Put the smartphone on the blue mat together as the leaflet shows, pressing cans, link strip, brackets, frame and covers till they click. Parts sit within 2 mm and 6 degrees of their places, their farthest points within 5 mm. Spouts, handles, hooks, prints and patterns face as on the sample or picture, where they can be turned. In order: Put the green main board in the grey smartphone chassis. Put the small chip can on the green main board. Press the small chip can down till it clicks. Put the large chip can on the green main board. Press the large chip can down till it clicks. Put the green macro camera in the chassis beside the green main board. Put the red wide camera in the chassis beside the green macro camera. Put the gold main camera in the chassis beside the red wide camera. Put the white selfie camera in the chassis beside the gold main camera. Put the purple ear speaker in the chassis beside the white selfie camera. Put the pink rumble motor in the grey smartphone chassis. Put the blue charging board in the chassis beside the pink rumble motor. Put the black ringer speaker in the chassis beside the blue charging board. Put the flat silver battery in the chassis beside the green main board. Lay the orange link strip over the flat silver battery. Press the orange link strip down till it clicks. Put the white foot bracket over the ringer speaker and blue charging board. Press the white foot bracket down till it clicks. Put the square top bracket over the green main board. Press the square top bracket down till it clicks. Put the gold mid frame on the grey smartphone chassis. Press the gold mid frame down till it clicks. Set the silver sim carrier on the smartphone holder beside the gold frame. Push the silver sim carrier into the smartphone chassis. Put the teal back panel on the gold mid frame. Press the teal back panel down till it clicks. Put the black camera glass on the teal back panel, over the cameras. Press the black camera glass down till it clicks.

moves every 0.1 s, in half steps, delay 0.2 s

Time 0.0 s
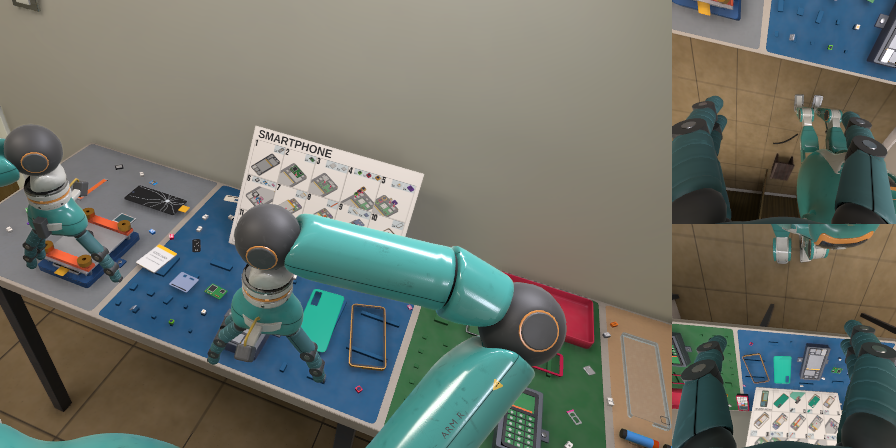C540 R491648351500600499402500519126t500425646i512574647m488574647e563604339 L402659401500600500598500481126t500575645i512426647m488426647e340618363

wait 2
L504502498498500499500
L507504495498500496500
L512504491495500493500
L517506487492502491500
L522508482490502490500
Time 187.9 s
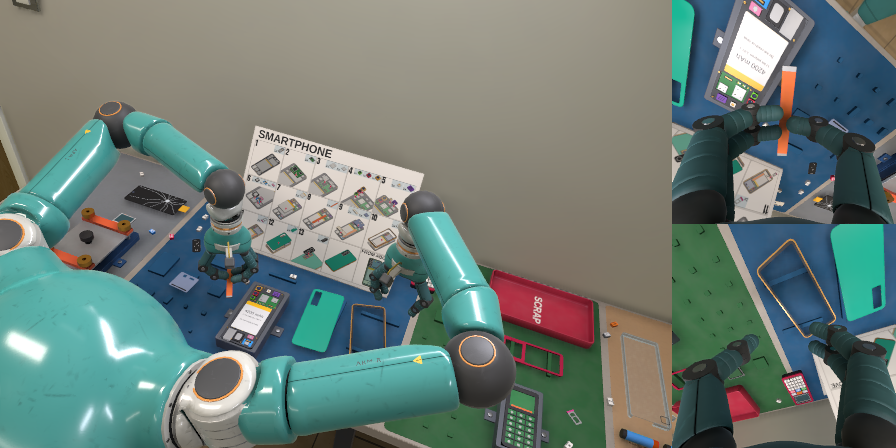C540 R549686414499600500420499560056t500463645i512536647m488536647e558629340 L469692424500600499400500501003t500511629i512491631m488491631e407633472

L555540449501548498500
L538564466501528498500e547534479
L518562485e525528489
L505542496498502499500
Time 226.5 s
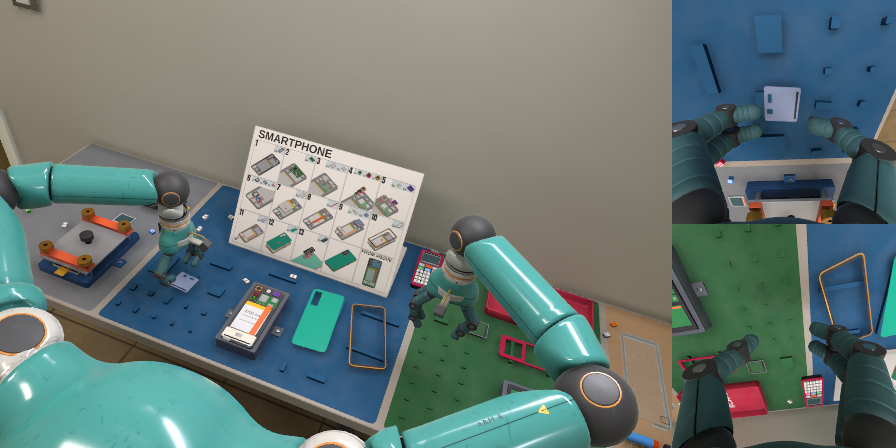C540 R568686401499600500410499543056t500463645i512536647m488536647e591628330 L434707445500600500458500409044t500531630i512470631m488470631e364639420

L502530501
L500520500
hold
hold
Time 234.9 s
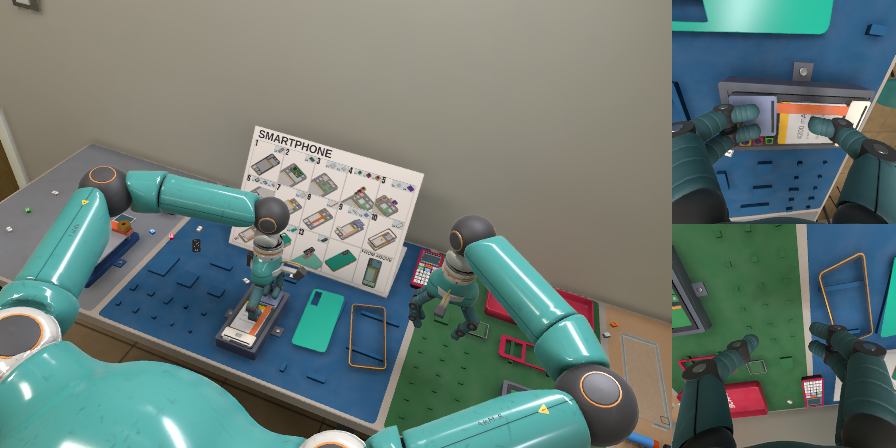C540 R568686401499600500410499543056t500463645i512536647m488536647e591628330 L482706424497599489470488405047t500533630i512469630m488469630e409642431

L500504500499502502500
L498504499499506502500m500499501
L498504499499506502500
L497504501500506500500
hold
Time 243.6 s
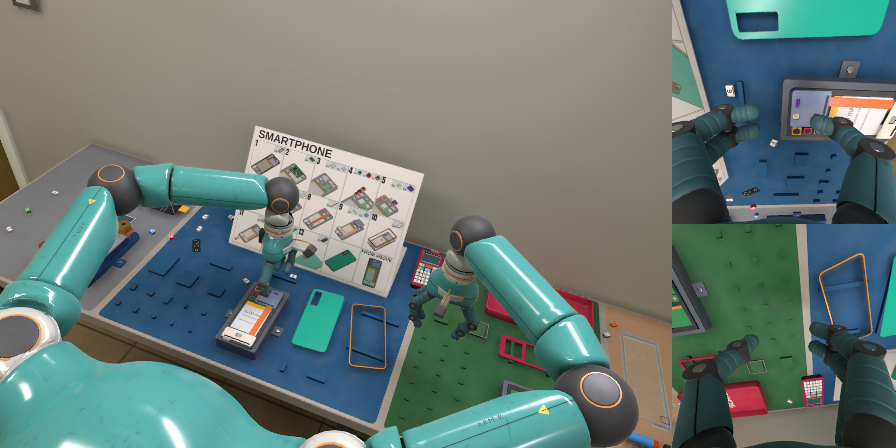C540 R568686401499600500410499543056t500463645i512536647m488536647e591628330 L487702440499600497466496406049t500534633i512468631m488468631e413640431

L483500497
L466498494
L440496491
L425494489
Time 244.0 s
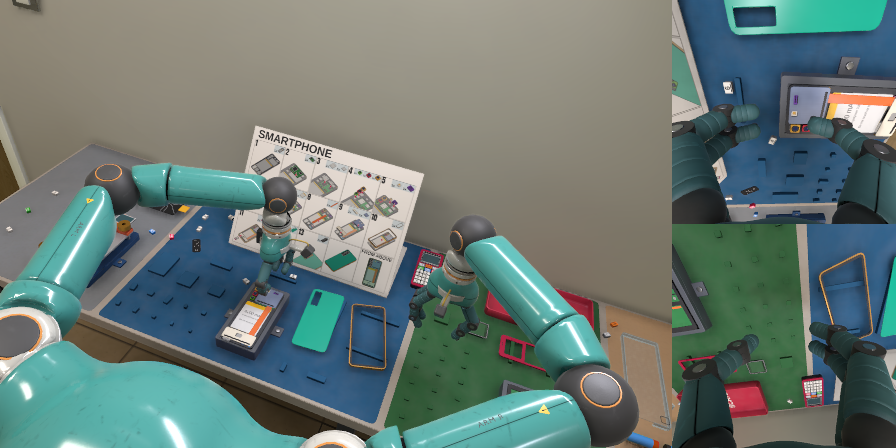C540 R568686401499600500410499543056t500463645i512536647m488536647e591628330 L482701439499600497466497406047t500533630i512468631m488468631e409640431

L433494492
L456496493
L480500495
hold
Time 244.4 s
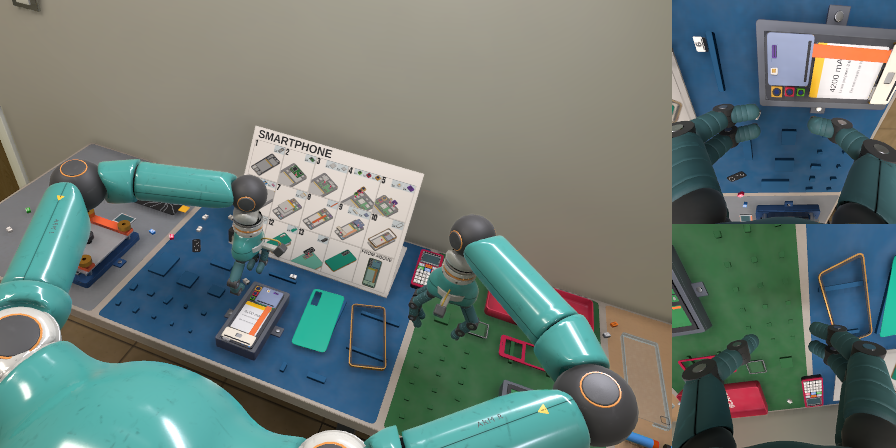C540 R568686401499600500410499543056t500463645i512536647m488536647e591628330 L469700437499600497466497406047t500533630i512468631m488468631e396639430

hold
hold
R484502507500494500500t500492500i500509500m500509500 L485496510500498500500
R463504516500486500500t500491500i500510500m500510500 L467492521500494500500
R438508527500478500500t500492500 L446486534500490500500e455486490
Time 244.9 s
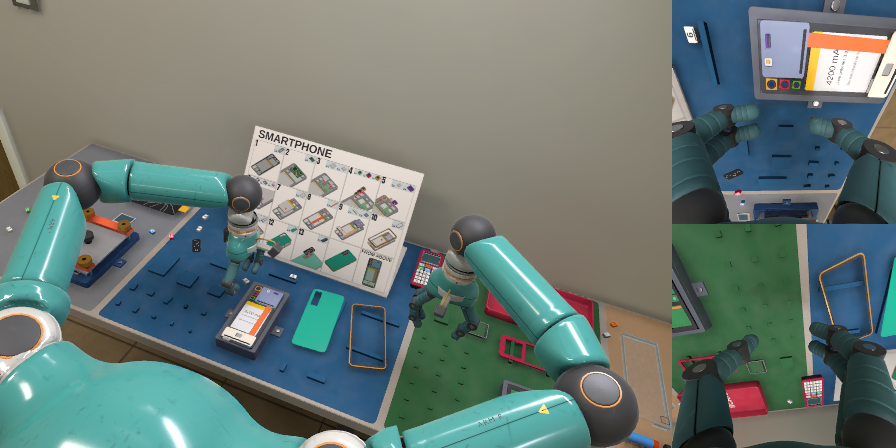C540 R568686401499600500410499543056t500463645i512536647m488536647e591628331 L469700437499600497466496406047t500533630i512468631m488468631e394639430

R416512537501470498500 L426482545500486500500e436484484
R404516542501462498500 L415478552500484500500e429488480
R405524540498462499500 L411478555499484502500e434492478
R427546532500472500500 L412476553500486500500e440492477
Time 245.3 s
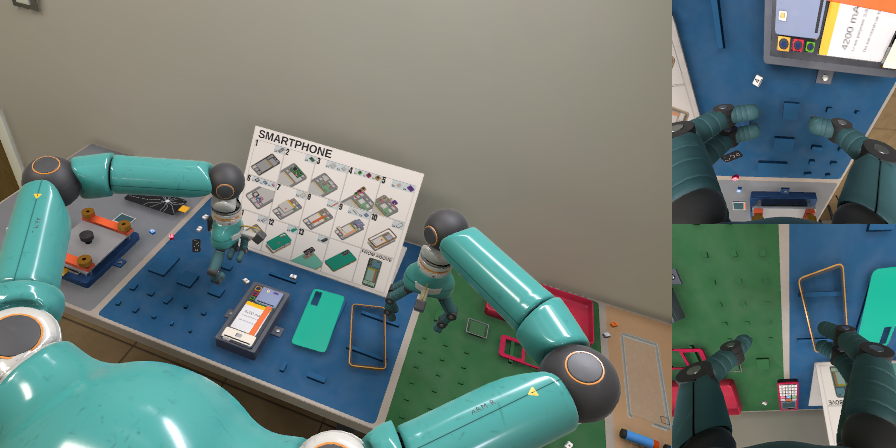C540 R553688408500600500403500524074t500454645i512545647m488545647e586629344 L455697445499600497475497403047t500533630i512468631m488468631e381636427

R450570522500482500500 L413478551500486500500e447490476
R473566510 L416478551499484502500
R491546504 L419480548499484502500
R500522500502500501500 L437484538502488501500
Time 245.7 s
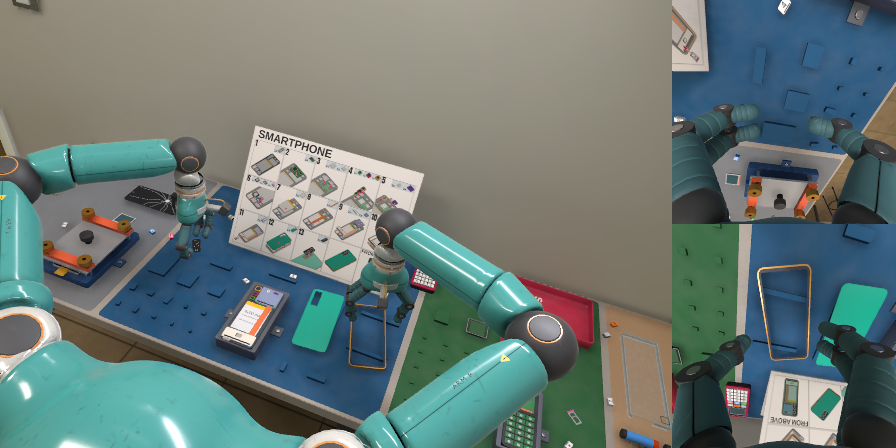C540 R539699414501600499400501505074t500454645i512545647m488545647e582633355 L436692457500600496486496401047t500533630i512468631m488468631e370634422

L461490524502494501500
L482494511
R502500501 L496500502
hold
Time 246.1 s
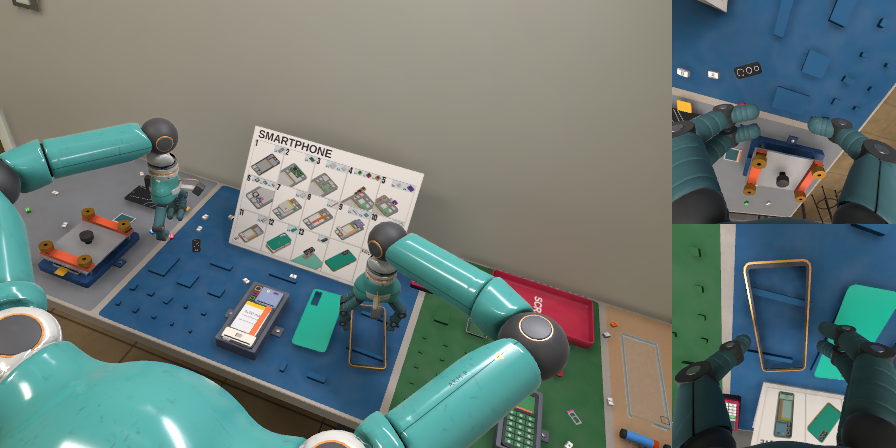C540 R538703414500600500400500505074t500454645i512545647m488545647e582635355 L424688464500600497493497400047t500533630i512468631m488468631e365634419

hold
R502510501 L500500500
R501522503
R502528504
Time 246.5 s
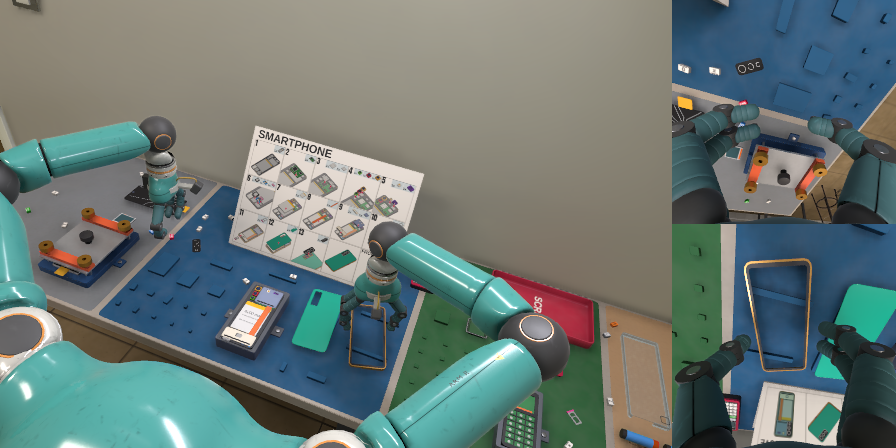C540 R538704414500600500400500505074t500454645i512545647m488545647e582635355 L424689464500600497493497400047t500533630i512468631m488468631e365634419

R502528504
R500524500
R500516500
R500508500
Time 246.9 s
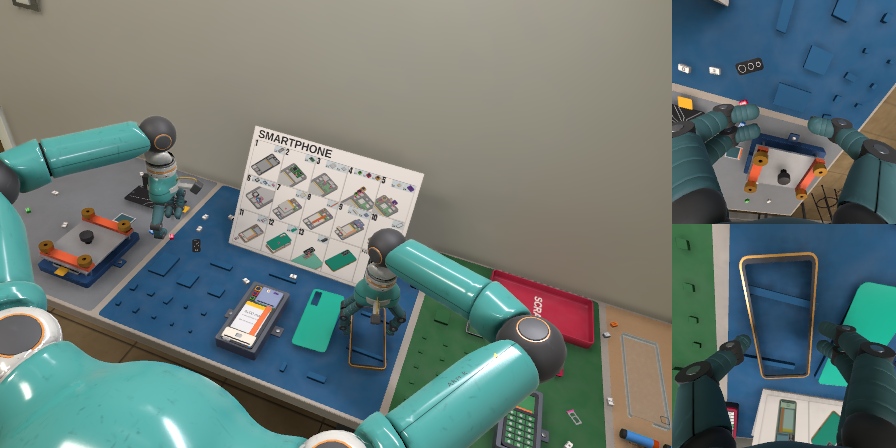C540 R539710414500600500400500505074t500454645i512545647m488545647e582638356 L424688464500600497493497400047t500533630i512468631m488468631e365634419

hold
R500500500
hold
Rt500505500i500496500m500496500
Ri500495500m500495500
Rt500505500
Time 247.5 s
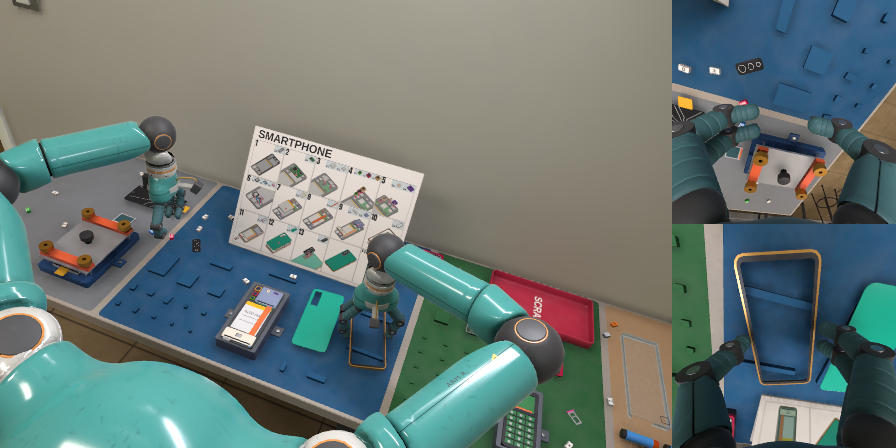C540 R539711414500600500400500505073t500455645i512545647m488545647e582638356 L424688464500600497493497400047t500533630i512468631m488468631e365634419

Rt500505500i500495500m500495500
Rt500505500i500495500m500495500
Rt500505500i500495500m500495500
Rt500505500i500495500m500495500
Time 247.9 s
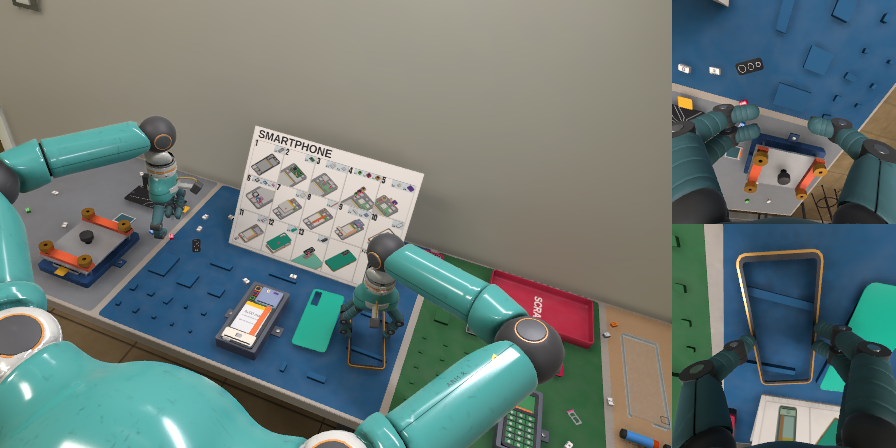C540 R539711414500600500400500505061t500461645i512539647m488539647e582638356 L424688464500600497493497400047t500533630i512468631m488468631e365634419

Rt500505500i500495500m500495500
Rt500505500i500495500m500500499
Rt500501500i500499500m500499500
Rt500505499i500496499m500496499
Rt500508498i500493499m500493499
Rt500509498i500492499m500492499
R500498500
R500494500
R500486500
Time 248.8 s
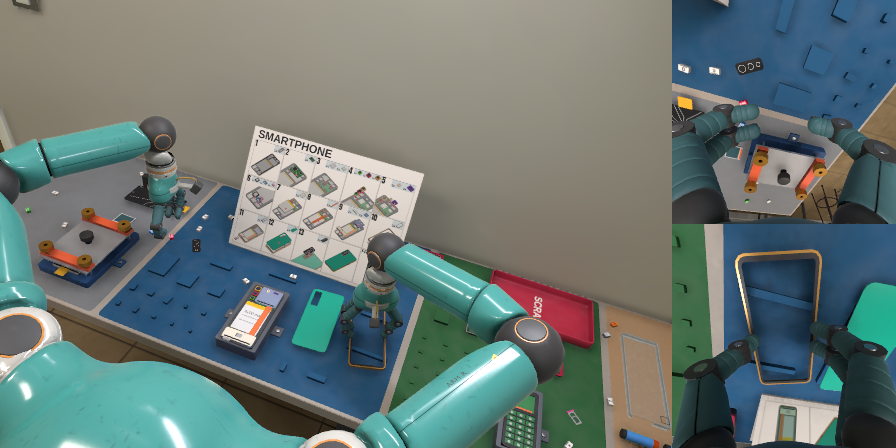C540 R539711414500600500400500505055t500464645i512537647m488537647e582638356 L424688464500600497493497400047t500533630i512468631m488468631e365634419

R500482500
R500482500
R500482500e500488500
Re498490499
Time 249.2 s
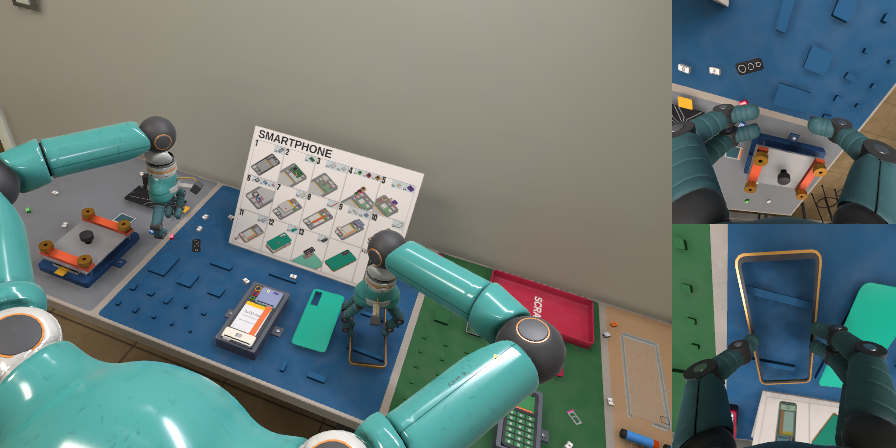C540 R539708414500600500400500505055t500464645i512537647m488536647e582637355 L424688464500600497493497400047t500533630i512468631m488468631e365634419

R500496500
hold
hold
R499486502
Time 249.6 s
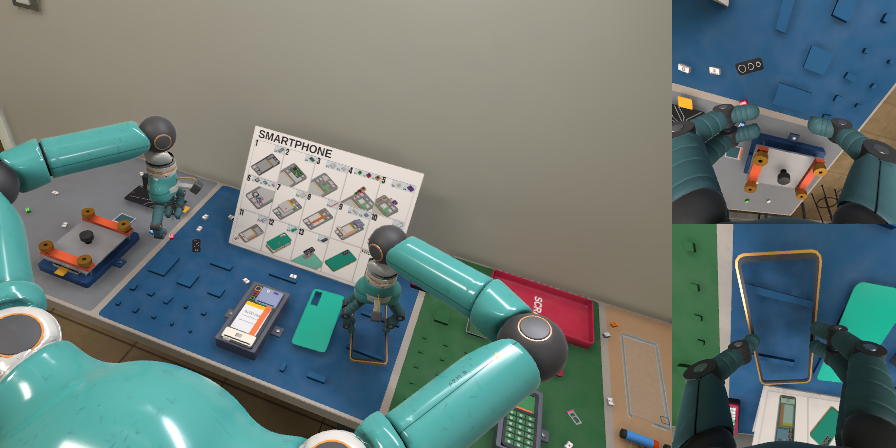C540 R539706414500600500400500505055t500464645i512537647m488536647e582636355 L424689464500600497493497400047t500533630i512468631m488468631e365634419

R493472500
R468462503500504500500
R438462504500508500500
R415476507500512500500e463484544
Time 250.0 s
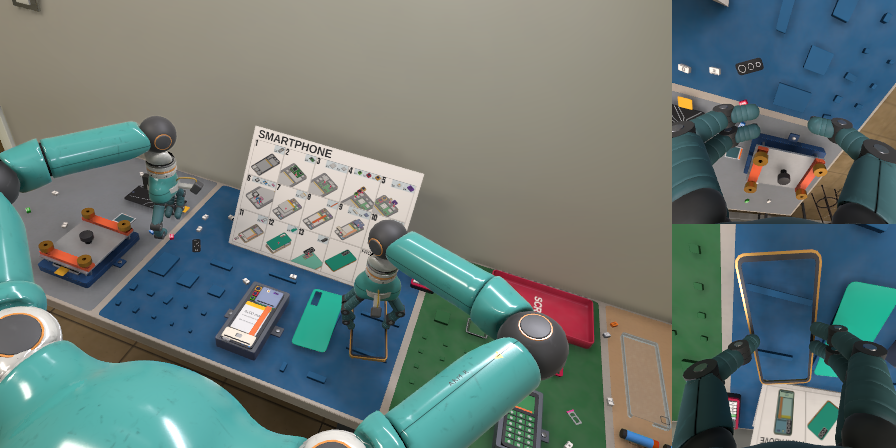C540 R534700415500600500400500507055t500464645i512536647m488536647e581634356 L424688464500600497493497400047t500533630i512468631m488468631e365634419

R405492508499512502500e454488552
R401500508499512502500e448490555
R402500506500514500500
R401496508502514501500
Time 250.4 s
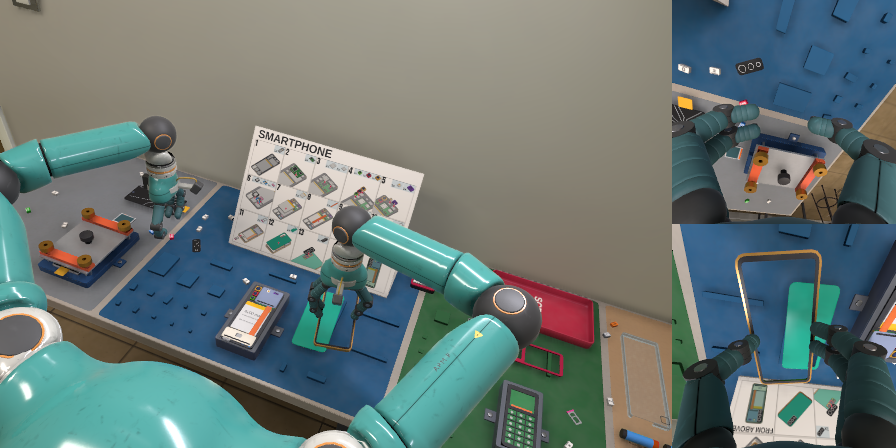C540 R513698417500600500401500517055t500464645i512536647m488536647e571631367 L424688464500600497493497400047t500533630i512468631m488468631e365634419

R401502508499514502500
R401500508499514502500
R402502506501512503500e430492541
R408510507502512501500
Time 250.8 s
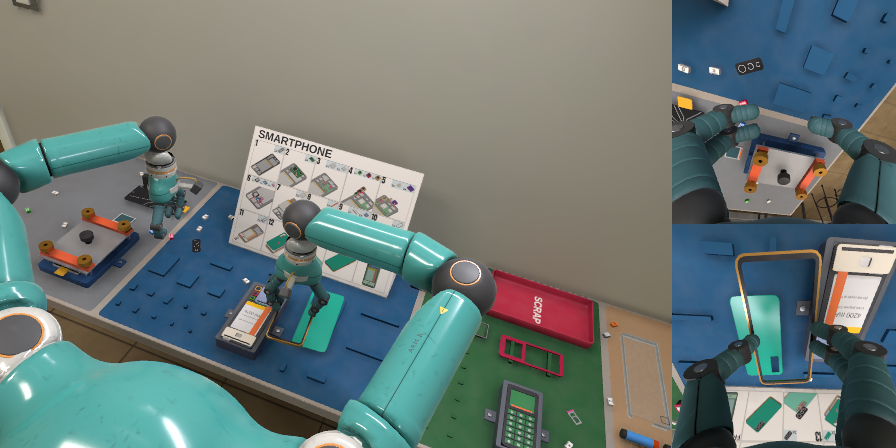C540 R491698418500600500404500527055t500464645i512536647m488536647e556631378 L424689464500600497493497400047t500533630i512468631m488468631e365634419

R418520506500512500500
R450526503
R480528502
R497518501501500503500
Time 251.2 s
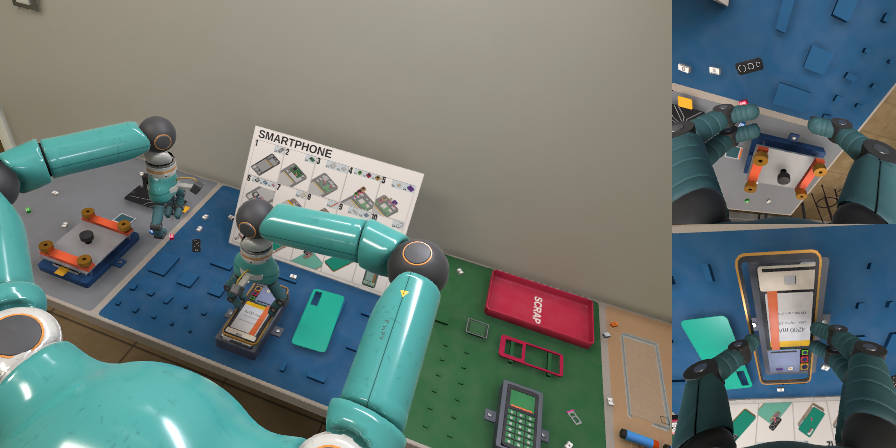C540 R477702419500600500406500533055t500464645i512536647m488536647e542632385 L424688464500600497493497400047t500533630i512468631m488468631e365634419

hold
L500500500
hold
hold
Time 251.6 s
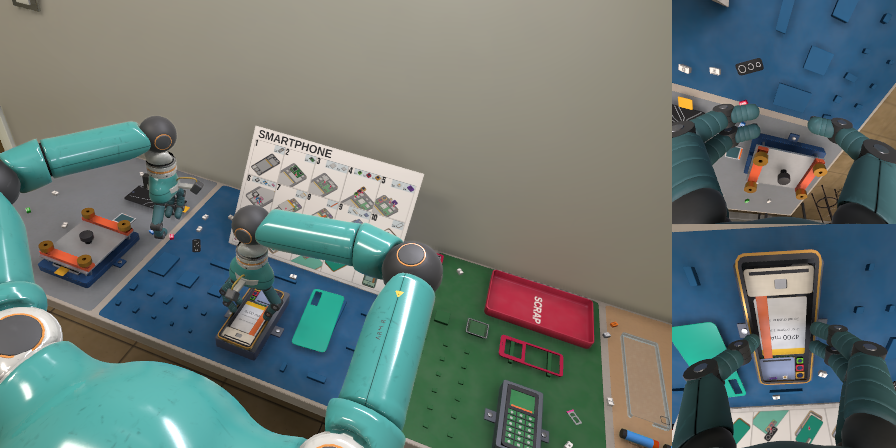C540 R477704419499600501406499533055t500464645i512536647m488536647e543633386 L424688464500600497493497400047t500533630i512468631m488468631e365634419

R500502500501500498500
R500504500505500496500
R500504500
R501506498
hold
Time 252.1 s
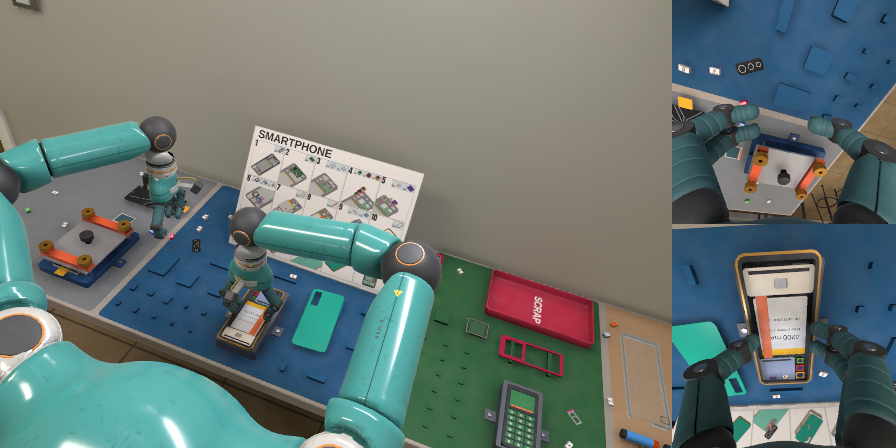C540 R477704419501600503406500533055t500464645i512536647m488536647e542633386 L424688464500600497493497400047t500533630i512468631m488468631e365634419

R500504500
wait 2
R502500504497500501500
R503498506496502500500
R501498505
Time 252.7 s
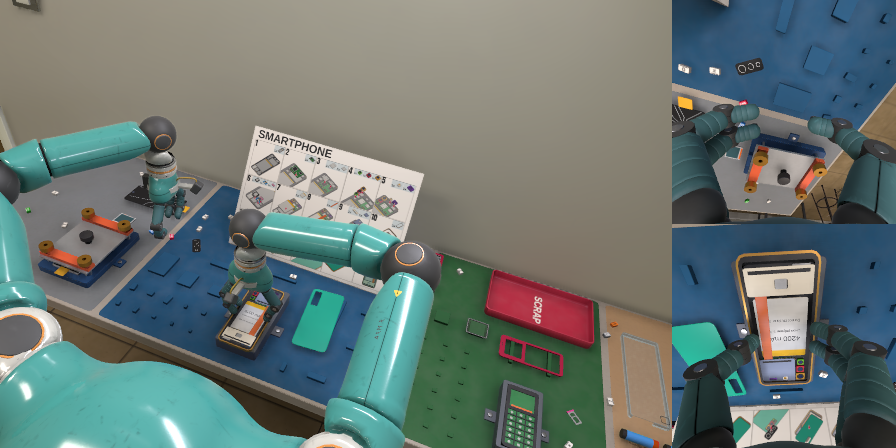C540 R477705419501600503406500533055t500464645i512536647m488536646e542633386 L424688464500600497493497400047t500533630i512468631m488468631e366634419

hold
R500502500
hold
R500502500
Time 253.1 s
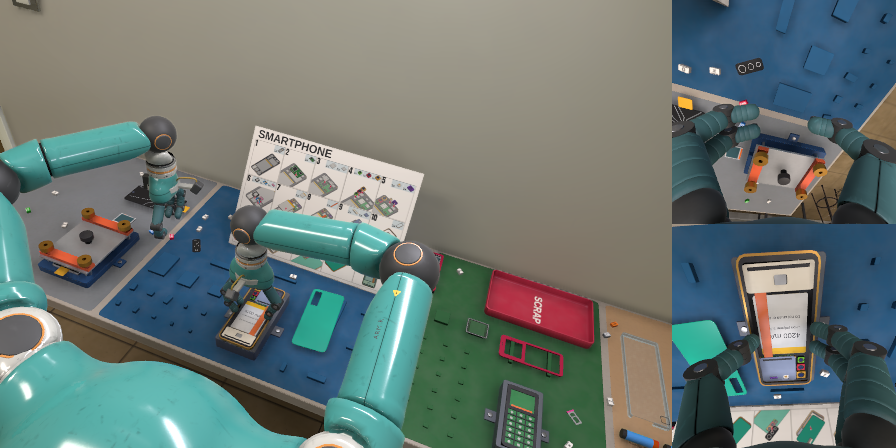C540 R477704420501600501406501534055t500464645i512536647m488536647e542633386 L424688464500600497493497400047t500533630i512468631m488468631e366634419

hold
hold
R502498504497498505500
R505496507497498510500
R504498505499498506500
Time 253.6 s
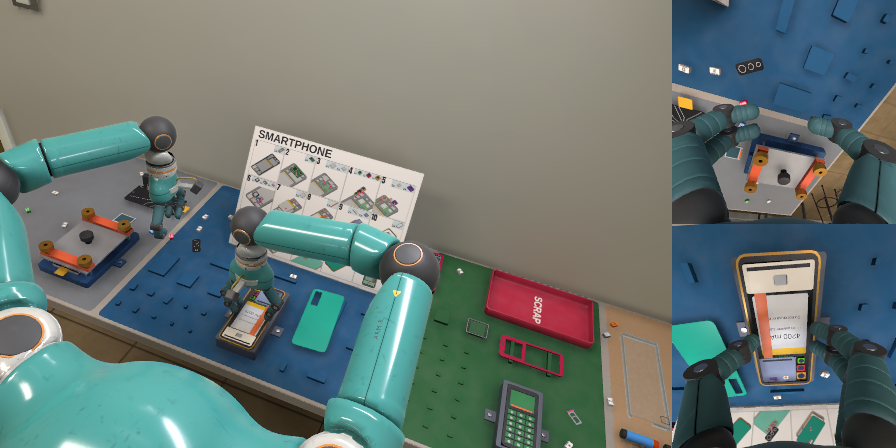C540 R477705420500600501406500534055t500464645i512536647m488536647e542634386 L424688464500600497493497400047t500533630i512468631m488468631e365634419

R502500504
Rt500507499i500494499m500493499
R498504499t500506500i500494500m500494500
Rt500501502i500496501m500497501
